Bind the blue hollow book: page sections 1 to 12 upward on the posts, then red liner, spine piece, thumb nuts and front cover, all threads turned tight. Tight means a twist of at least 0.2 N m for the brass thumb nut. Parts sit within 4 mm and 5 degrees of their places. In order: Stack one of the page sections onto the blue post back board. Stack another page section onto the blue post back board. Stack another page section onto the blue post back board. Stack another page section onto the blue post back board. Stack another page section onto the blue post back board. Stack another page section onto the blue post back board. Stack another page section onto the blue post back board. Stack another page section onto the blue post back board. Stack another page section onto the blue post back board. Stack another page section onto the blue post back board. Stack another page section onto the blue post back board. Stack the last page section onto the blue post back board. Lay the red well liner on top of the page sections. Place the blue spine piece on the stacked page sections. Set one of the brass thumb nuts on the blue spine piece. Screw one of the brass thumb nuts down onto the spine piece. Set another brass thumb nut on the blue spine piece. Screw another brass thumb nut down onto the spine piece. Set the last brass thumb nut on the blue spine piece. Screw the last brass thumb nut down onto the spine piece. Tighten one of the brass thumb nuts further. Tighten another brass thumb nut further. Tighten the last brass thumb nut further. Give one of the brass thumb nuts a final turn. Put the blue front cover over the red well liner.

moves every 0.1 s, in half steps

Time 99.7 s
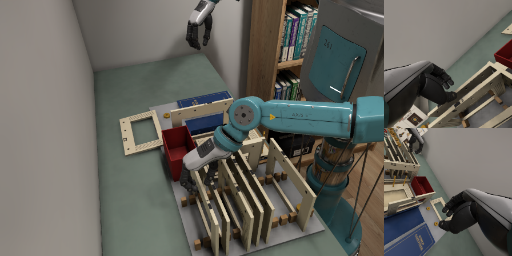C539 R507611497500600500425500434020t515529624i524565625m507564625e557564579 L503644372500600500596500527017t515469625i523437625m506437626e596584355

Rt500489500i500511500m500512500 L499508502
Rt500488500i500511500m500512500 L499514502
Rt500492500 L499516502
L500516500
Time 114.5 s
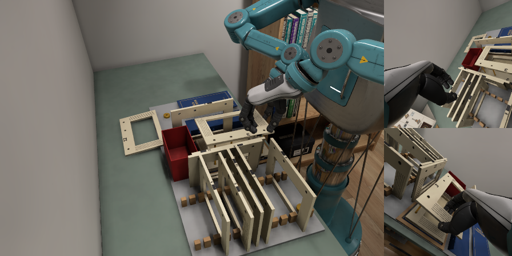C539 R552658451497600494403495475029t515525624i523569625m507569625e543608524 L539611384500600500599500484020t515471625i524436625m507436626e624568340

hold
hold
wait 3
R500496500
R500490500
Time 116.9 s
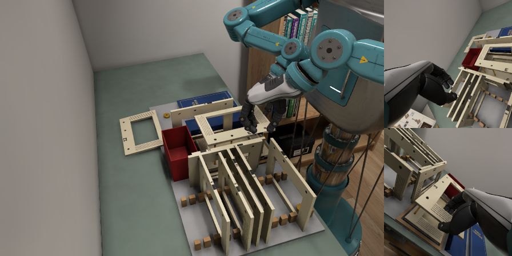C539 R552654451497600495404496472029t515525624i523569625m507569625e542607524 L539611384500600500599500484020t515471625i524436625m507436626e624568340

hold
hold
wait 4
R500498500500500500500
hold
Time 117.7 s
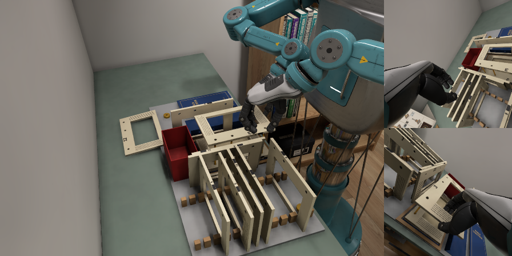C539 R552654451497600495404496472029t515525624i523569625m507569625e541606524 L539611384500600500599500484020t515471625i524436625m507436626e624568340

hold
R500500500500502500500
R500504500
R501510498
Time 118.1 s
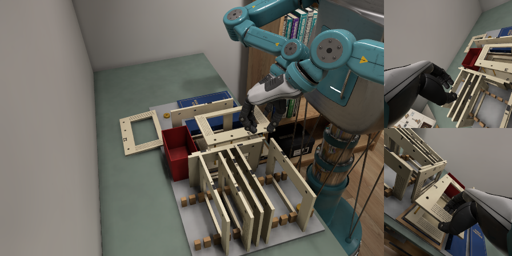C539 R552655451497600496404496473029t515525624i523569625m507569625e541606524 L539611384500600500599500484020t515471625i524436625m507436626e624568340

R500514500
R502516501
R502514501
R500508500
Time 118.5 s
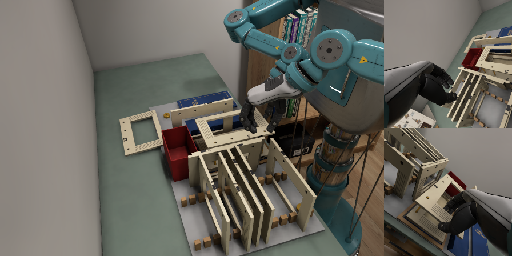C539 R553658451497600496404496473029t515525624i523569625m507569625e542608524 L539611384500600500599500484020t515471625i524436625m507436626e624568340

R500504500
hold
R500500500
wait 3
R500508500 L502504507498504499500t501497499i500501499m500502499
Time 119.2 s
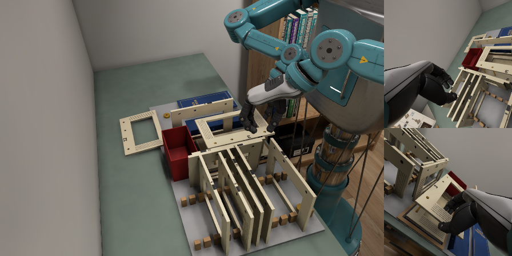C539 R553658451497600495404496473029t515525624i523569625m507569625e542608524 L539611384500600500599500484020t515471625i524436625m507436626e624568340

R500520500 L505508512498510501500t501491498i499504499m499504498
R500536500 L506516521496520501500t501497499i500501500m500502499
R500550500 L508522530496530501500t501493498i500503499m500503499
R500556500e510520503 L510526536495534503500t501488496i499505498m500506498
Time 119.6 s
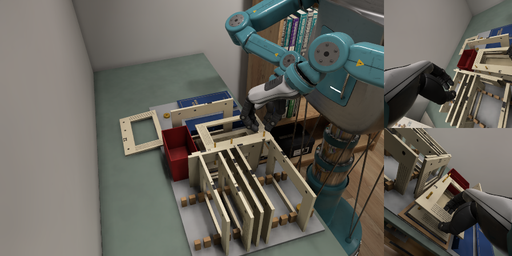C539 R553665451497600496404496473029t515525624i523569625m507569625e544611524 L541614388499600497596500471012t516465623i524438625m507439624e623570340

R500556500e510518501 L512526537495536503500t501486496i499507498m499507498
R500552500e510520501 L514526538493538502500
R502546501t501513497i500493499m499492498e510520503 L514528538495538503500t499510503i501494502m500495502
R502530501t500505499i500498499m500497499 L512528537495536503500t499514504i501495502m501493503
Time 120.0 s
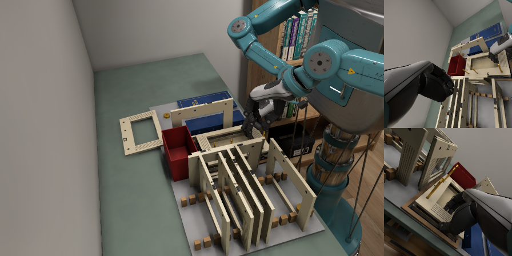C539 R553676451497600496404496473029t515525624i523569625m507569625e546616524 L543619395496600494586500449000t516454620i523443623m506445622e622572340

R500514500t500499500i500501500m500501500 L514528538494536505500t499513504
Rt500499500m500501500 L514526538494536505500
Rt500498500i500502500m500502500 L514528538496536505500e483506507
Rt500498500i500502500m500502500 L512526537496536505500
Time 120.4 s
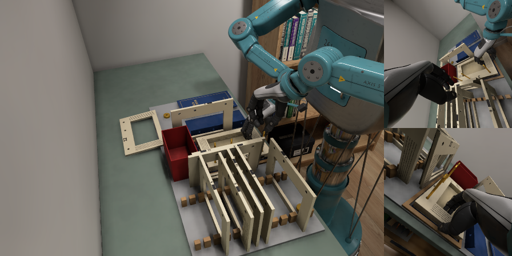C539 R553679451497600495404496473033t514523624i524571625m506571626e547616524 L546625404491599491567500426015t515468624i524438625m507438625e619574341

Rt500494500i500506500m500505500 L512526537496536505500
Rt500494500m500505500 L512528537496538505500
R500496500t501495500 L512528535498536506500
R500482500t501498500 L513528533498534506500
